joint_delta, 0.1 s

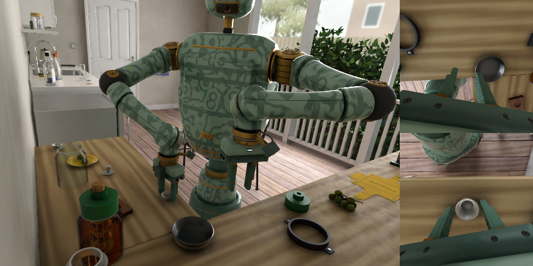R joints 79 12 -116 98 -133 76 -93, 354 -27 824, 0 0 -100, 25 97 0, 55. L joints 80 55 -87 116 -134 104 -105, 411 241 981, 0 0 -100, 72 -70 0, 35. Torso joints 385. Base. Camera 962 420 1304, -83 -46 -32, -50 86 7

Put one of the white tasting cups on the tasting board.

R500500500498501499499497 B500500500
